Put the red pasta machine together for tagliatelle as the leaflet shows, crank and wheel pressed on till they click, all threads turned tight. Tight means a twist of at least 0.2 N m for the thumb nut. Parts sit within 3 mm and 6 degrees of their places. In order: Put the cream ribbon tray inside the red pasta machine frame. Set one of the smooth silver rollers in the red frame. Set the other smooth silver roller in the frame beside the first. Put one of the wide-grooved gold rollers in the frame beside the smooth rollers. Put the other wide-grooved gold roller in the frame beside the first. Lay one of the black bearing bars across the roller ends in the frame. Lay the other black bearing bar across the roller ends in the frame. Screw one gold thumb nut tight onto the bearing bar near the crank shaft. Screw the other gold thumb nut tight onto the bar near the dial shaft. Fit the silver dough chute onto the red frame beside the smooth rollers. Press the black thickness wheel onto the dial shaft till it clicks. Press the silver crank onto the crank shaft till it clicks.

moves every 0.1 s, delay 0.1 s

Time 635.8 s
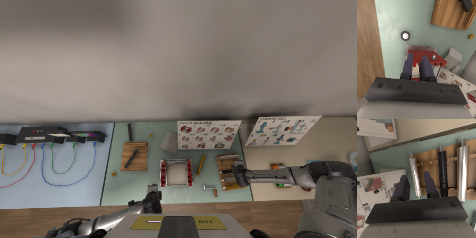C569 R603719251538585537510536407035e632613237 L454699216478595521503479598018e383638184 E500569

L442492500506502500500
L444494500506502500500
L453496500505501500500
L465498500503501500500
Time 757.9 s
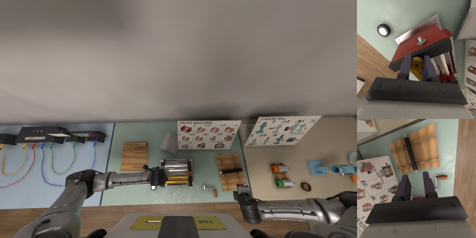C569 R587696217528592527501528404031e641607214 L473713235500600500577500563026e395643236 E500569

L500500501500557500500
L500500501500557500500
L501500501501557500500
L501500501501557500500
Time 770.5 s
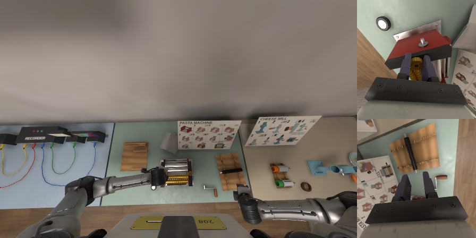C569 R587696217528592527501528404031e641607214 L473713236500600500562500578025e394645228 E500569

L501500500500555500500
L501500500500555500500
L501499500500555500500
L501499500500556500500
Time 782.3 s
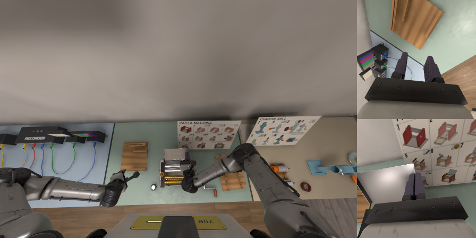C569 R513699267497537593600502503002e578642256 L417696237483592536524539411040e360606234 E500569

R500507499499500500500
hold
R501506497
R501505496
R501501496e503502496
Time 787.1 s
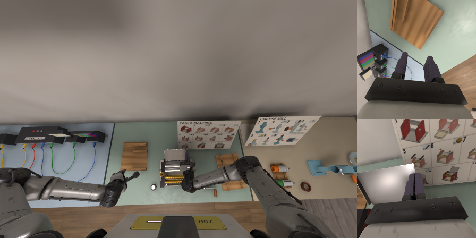C569 R513706266497534594600502503001e581648243 L417696236483592536524539411040e360606234 E500569

hold
R500500500
hold
hold
R501490491 L512512490503493493522
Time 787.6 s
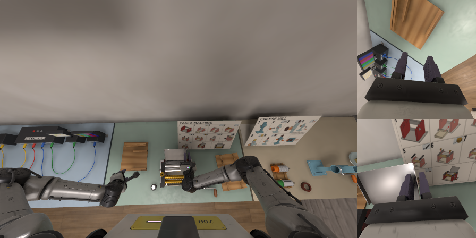C569 R513706267497533594600502503016e581648243 L417696236483592536524539411040e360606234 E500569

R502481483e510500493 L525525480505487485500
R507479479498500500500e517501486 L533533473505484481500
R511481480495501500500e524500480 L535534472505482479500
R529489482489503500500e538493479 L536535470504481478500
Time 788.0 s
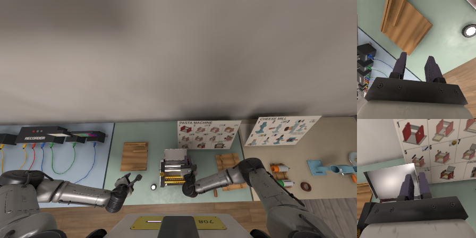C569 R515699260497536593600502503016e589648238 L428707228497592540549536421053e367620229 E500569

R547497482482504500500e550483485 L537535470503481477500
R556499483478504500500e554474491 L538535471502481476500
R556499484477504500500e553469493 L535534472500483477500
R555500483477505500500e550465492 L528528475499486481500
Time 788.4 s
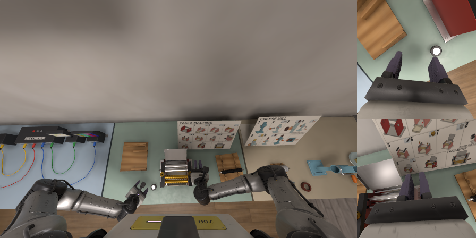C569 R535697252502560580600502496016e611638232 L444722215516588545579516441062e377635219 E500569

R556499482477505499500e547461491 L522521482499489486500
R555498481477505499500e544458491 L512511490499494492500
R553499482478505499500e540457491
R544499485482505499500e531462492
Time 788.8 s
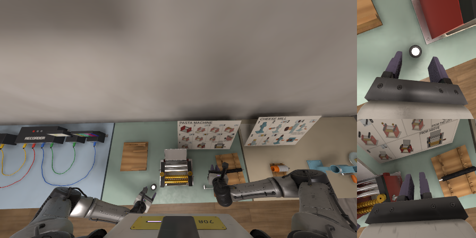C569 R559696243507584554599499488016e631620228 L452730208526585547588500452062e382640214 E500569

R533499488486504499500
R518499494
R506500499498500500500
R500500500
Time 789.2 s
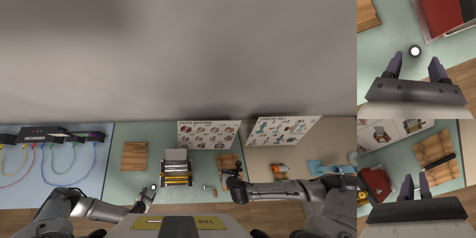C569 R571695239510592539599496485016e637611226 L452730208526585546587500451062e382640215 E500569

hold
hold
hold
L501512504
L503523508
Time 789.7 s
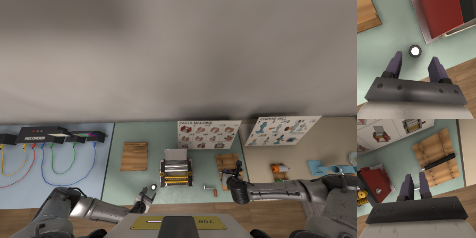C569 R571695239510592538599496485016e637611226 L452730208525585546587500451062e383641215 E500569

L505524509
L504519507
L503516506
L503514507
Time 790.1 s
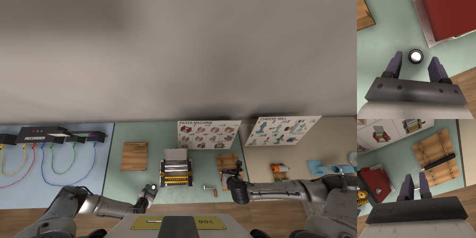C569 R571695239510592538599496485016e637612226 L453740212525585547587500451062e389644215 E500569

L504514508
L503513507
L502507504
L501502501
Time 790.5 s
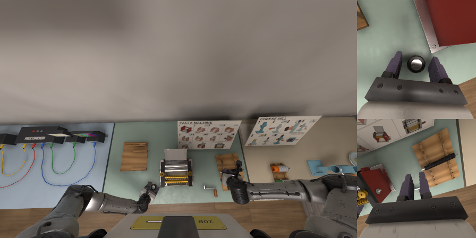C569 R571695239510592539599496485016e637612226 L455746215526585547587500451062e392647216 E500569

hold
L500500500500500500460
L500500500500500500460
L500500500500500500460
L500500500500500500460
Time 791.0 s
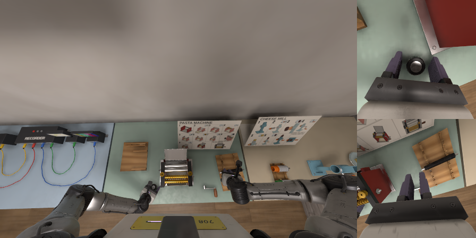C569 R571695239510592539599496485016e637612226 L455746215526585546587500451056e392647216 E500569

L500500500500500500460
L500500500500500500460
L500500500500500500490
L500500500500500500490
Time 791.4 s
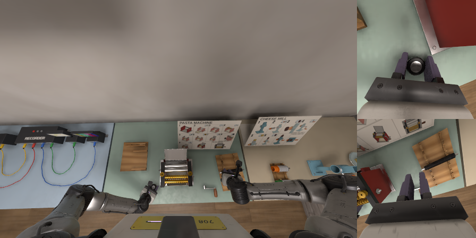C569 R571695239510592539599496485016e637612226 L455746215526585546587500451038e392647216 E500569

L500500500500500500490
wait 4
L500486500499499499500
L500474502499497497500e483488506
L498477508496490489500e481487505
L500485513493483480500e482487501
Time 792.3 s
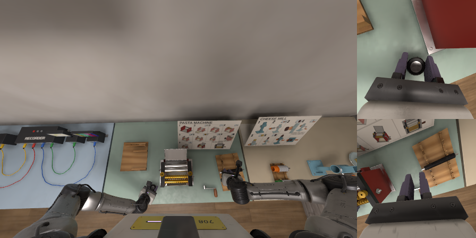C569 R571695239510592539599496485016e637612226 L455738216529584546590492458038e387643217 E500569

L499490515490480475500
L497492516488479474500
L496493516487480474500
L496493516485480474500
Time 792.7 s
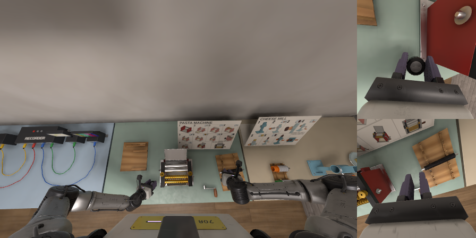C569 R571695239510592539599496485016e637612226 L454734223546578543588453491038e380637216 E500569

L496493515483480475500
L497492516482481476500
L498493515483483478500e493494495
L499494514483485479500
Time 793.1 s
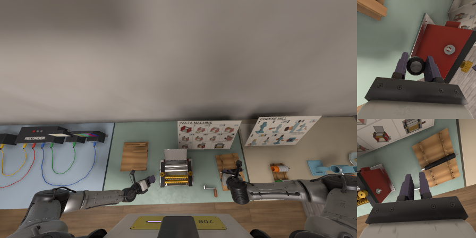C569 R571695239510592539599496485016e637612226 L453731230561569539563428529038e375634214 E500569

L500494513482486480500
L502493515481487480500
L504493514480487479500
L507493514477487479500
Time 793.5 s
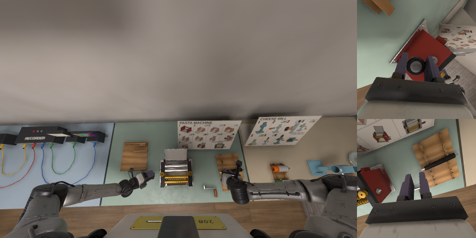C569 R571695239510592539599496485016e637612226 L453728236573559534531426560038e375632223 E500569

L509493514475487479500
L510493514476489480500
L510494510479492484500
L505497505488496491500
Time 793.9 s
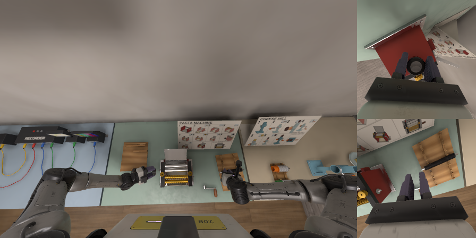C569 R571695239510592539599496485016e637612226 L458725242584547528501447585038e380632235 E500569

hold
hold
L501500500500499500500
hold
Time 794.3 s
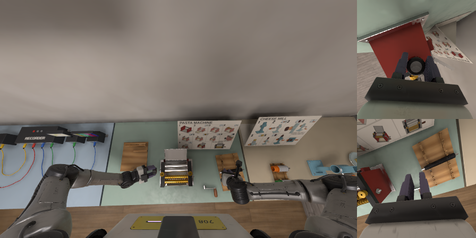C569 R571695239510592539599496485016e637612226 L458725242584546528499450587038e380632236 E500569

hold
hold
L506500501
L512500502
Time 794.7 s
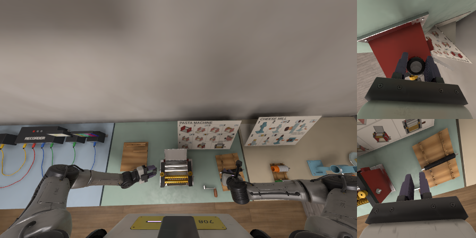C569 R571695239510592539599496485016e637612226 L459725242584546528498450587038e381633236 E500569

L512500501
L509500501
L507500501
L506500501
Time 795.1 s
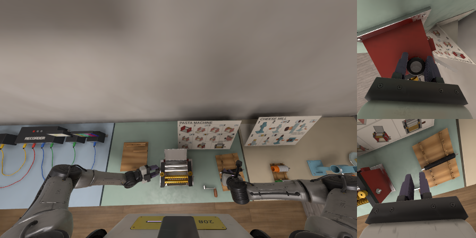C569 R571695239510592539599496485016e637612226 L464725242584546528498450587038e383634236 E500569

L504500500
hold
hold
hold
L504500500
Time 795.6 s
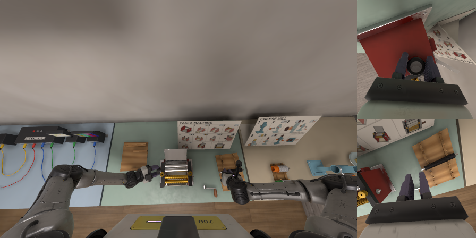C569 R571695239510592539599496485016e637612226 L464725242584546528498450587038e383634236 E500569

L507500500
hold
L505500501
R501500500
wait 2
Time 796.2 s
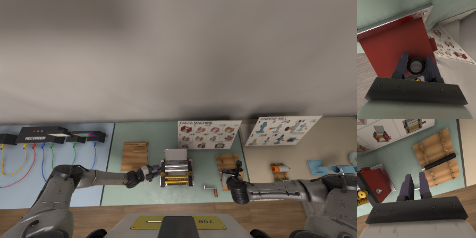C569 R571696239510592539599496485016e637612226 L465725242584546528499450587038e383635236 E500569

hold
L507500501
L510500501
L513500501
L516500501
L518500501
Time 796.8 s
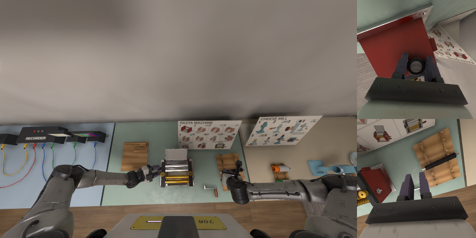C569 R570696239510592538599496485016e637612226 L465725242584547528499450587038e384635236 E500569

L520500501
L522500501
hold
L520500501
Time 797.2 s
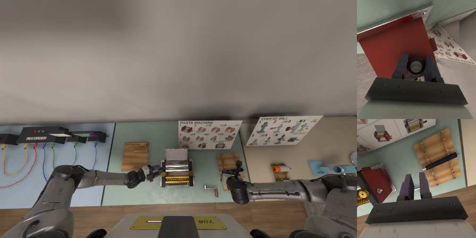C569 R574693240509592539599496486016e641609228 L470723242583547529497450587038e388633234 E500569

L513500501
L506500501
L502500500
L499500500
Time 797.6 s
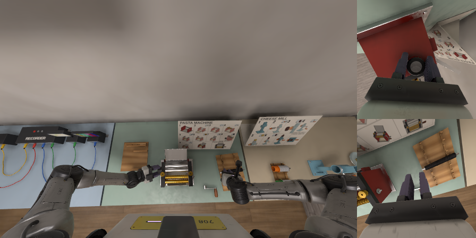C569 R571696239510592538599496485016e637612226 L466725242584547528499450587038e383635236 E500569

L498500500
hold
hold
L498500500500500500514
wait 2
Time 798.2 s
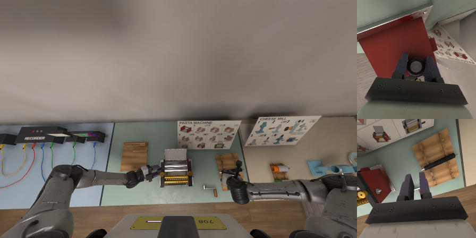C569 R571696239510592539599496485016e637612226 L465725242584546528499450587038e383635236 E500569

hold
hold
hold
hold
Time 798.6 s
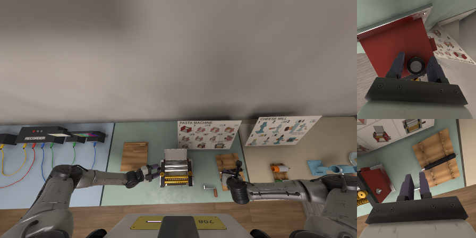C569 R571696239510592539599496485016e637612226 L465725242584546528499450587052e383634236 E500569

hold
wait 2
R499506491501514506526 L488493496
R498512482503528512500 L475486492500499501500
R496516478504532515500 L467483491501497509500
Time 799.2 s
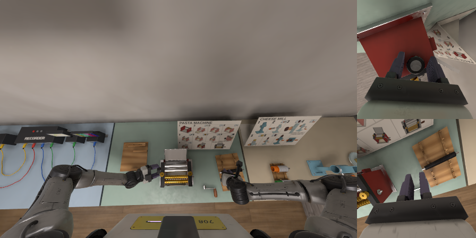C569 R571697237510592538596502471016e636614223 L462723241584546528499450587052e378631235 E500569

R498515480504531515500 L470482494501495516500
R499511484503525512500 L477484497500495517500
R499507488502518508500 L482488498500496515500
R499506491502514507500 L486489500501497513500e488486490
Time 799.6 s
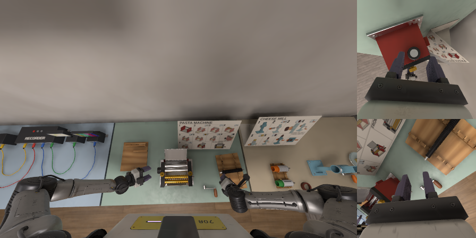C569 R570703229508591540573521435040e635618216 L449716239570563534504450586052e366622222 E500569

R500506491502514507500 L486489500501497514500e491486504
R499507490502516507500 L483488500500496517500e492485511
R499509487502520509500 L478485498500494522500e492483514
R498511484502524512500 L472482497499493526500e493483513
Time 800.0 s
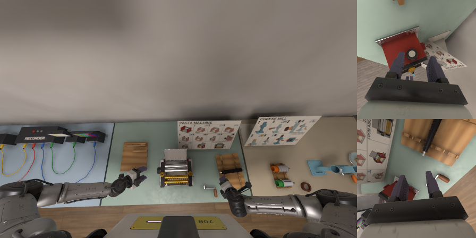C569 R569706224508591541553531421042e634620211 L442710239551577538510451586052e362615226 E500569

R498513482503528514500 L468479496498493530500e493484510
R498514480503531515500 L465476496498493533500e495489507
R498514478502532516500 L467476495497493531500e498494505
R498514478503533516500 L471478495497494527500
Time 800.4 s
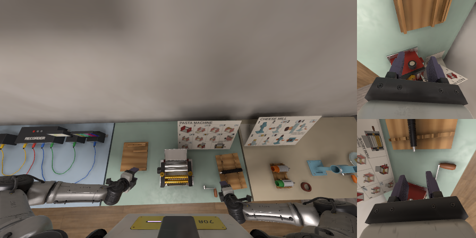C569 R568712216506591542507541409042e632623203 L428700237507592539522460589052e360609229 E500569

R498514479503533516500e493507482 L482486498498497518500
R498515479502532517500e493506483 L493495500
R498515480502532517500e493506481
R498514478502533517500e492506479 L500501500500499500500
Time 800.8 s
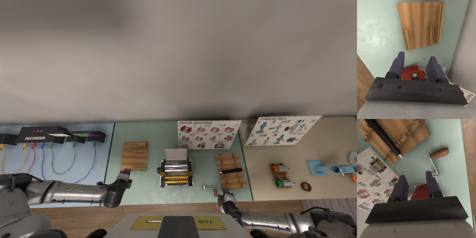C569 R568718207504590543453540421042e629626194 L422695237487592537526468591052e360609229 E500569

R498514478502533517500e492506479
R498514479502532517500
R498514479502532517500
R498514479501532517500
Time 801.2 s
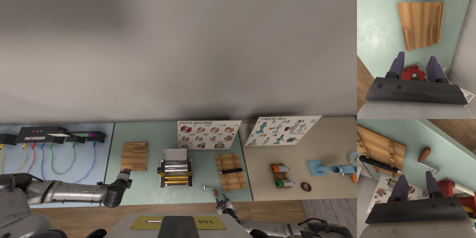C569 R566725197502590544413524456042e625629185 L422695236486592536525468591052e360609229 E500569

R498514480501530516500
R498512482501527515500
R499508488500518510500
R500503496500507504500
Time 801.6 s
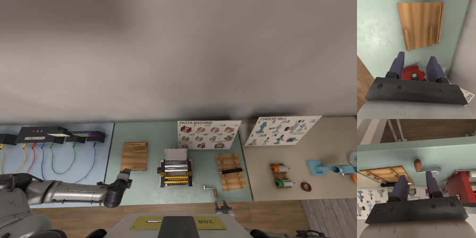C569 R565730189501589545400502497042e621630177 L422695236486592536525468591052e360609229 E500569

Re500501504
hold
hold
hold
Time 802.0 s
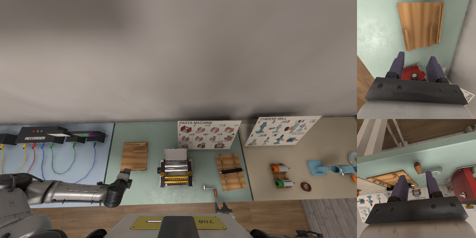C569 R565731189501589545400501500042e621630178 L422696236486592537525468591052e360609229 E500569

hold
R499508512500499500500
R498516522500498500500
R498519525
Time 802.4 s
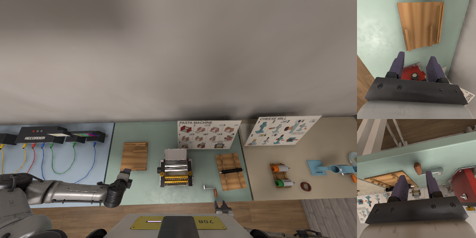C569 R565734194500589546400501498042e619632180 L422696237486592537525468591052e360609229 E500569

R499518519500499500500
R499517514
R499516511500499500500
R500515509
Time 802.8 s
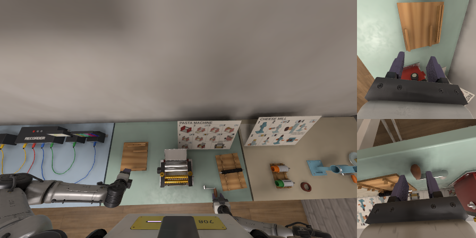C569 R565743201499589546400501497042e616637183 L422696236486592536525468591052e360609229 E500569

R500514508
R500509505
hold
hold
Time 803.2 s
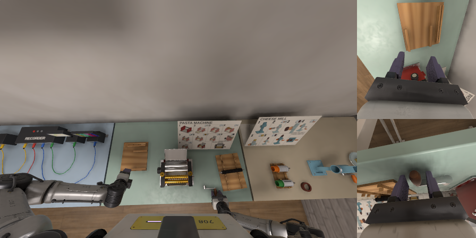C569 R565746203499589546400501497042e613639184 L422696236486592536525468591052e360609229 E500569

R500499500500500500460
R499500500500500500460
R500500500500500500460
hold
hold
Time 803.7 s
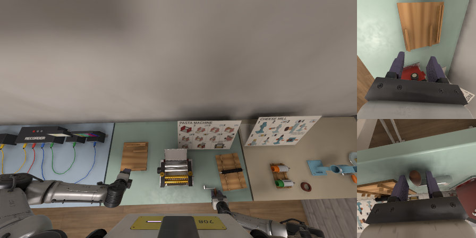C569 R565746203499589546400501497036e613639184 L422696236486592536525468591052e360609229 E500569

R500500500500500500465
hold
hold
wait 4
R499486501e509494503
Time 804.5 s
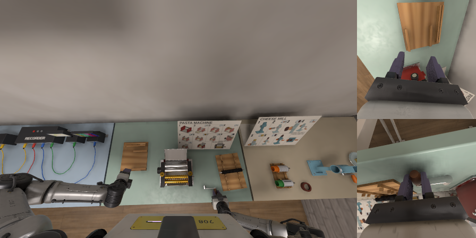C569 R565746203499589546400501497022e613639184 L422696236486592536525468591052e360609229 E500569

R498473504499497500500e518487507
R494475516496485498500e520487519
R488482530494473497500e517491533
R485486540494467497500e515493543
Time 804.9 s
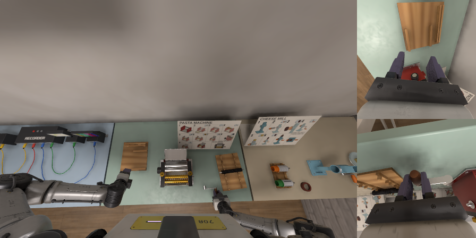C569 R563737207494591541402502481022e621634192 L422696236486592536525468591052e360609229 E500569

R486487540494465498500e513492549
R486487540495464500500e510490552
R486487541497463501500e506488555
R484487540498463502500e501488558
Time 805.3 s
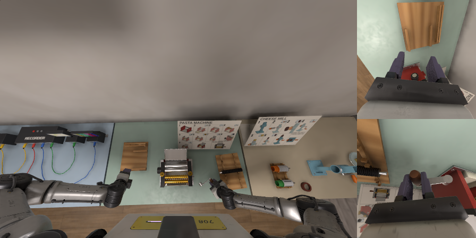C569 R557731225478594526425501434022e626630214 L422695236486592537525468591052e360609229 E500569

R481487539499464503500e495487561
R477488537501464505500e488486564
R474489535502465506500
R475490530502469506500
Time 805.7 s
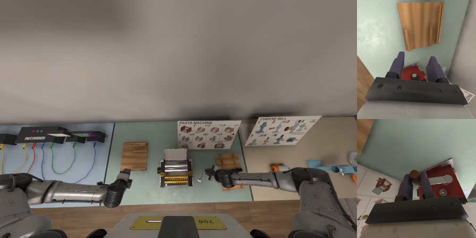C569 R548725241462592510471498404022e621624242 L422696237486592537525468591052e360609229 E500569

R478491524502474506500
R488495513502485504500
R496498504501495501500
hold
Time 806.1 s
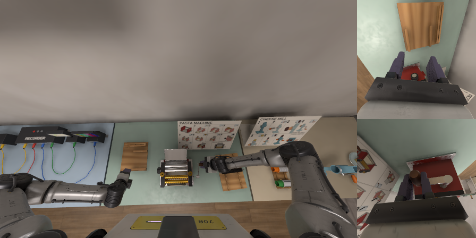C569 R541723250455589499502500400022e615620256 L422696237486592537525468591052e360609229 E500569

hold
hold
hold
hold
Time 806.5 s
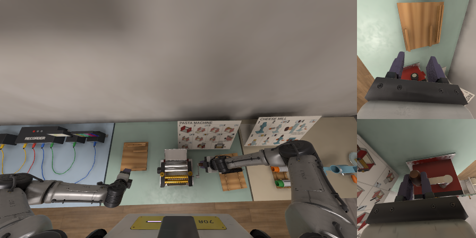C569 R540722250455589499502500400022e615620256 L422696236486592536525468591052e360609229 E500569

R495501500499500500500
R490501500
R489500501499500500500
R493500500
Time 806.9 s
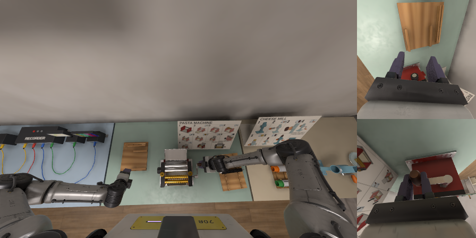C569 R537723250455589498502499400022e612621257 L422696236486592536525468591052e360609229 E500569

R494500500
R494500500
R496500500
hold
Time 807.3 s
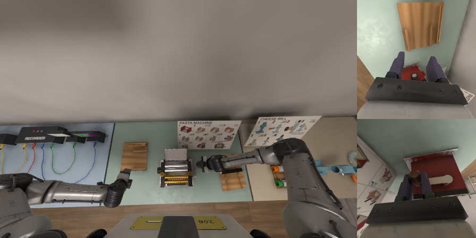C569 R535723250455589498502499400022e611622258 L422696236486592536525468591052e360609229 E500569

hold
R498500500
R496502499500500500509
R497511497
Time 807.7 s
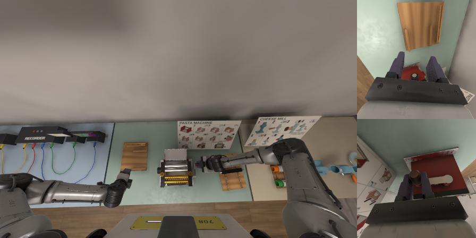C569 R534723250455589498502499400022e610622258 L422696237486592537525468591052e360609229 E500569

R499521495
R499525490
R500524487500500501500
R501522482
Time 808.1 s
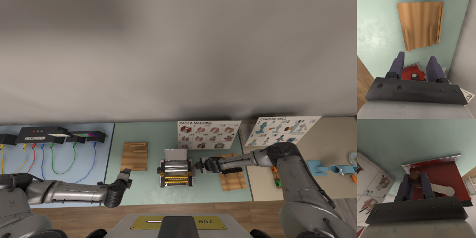C569 R534733247455589498501499400023e607629253 L422696237486592537525468591052e360609229 E500569

R500519479
R500516475
R501512473
R501508474
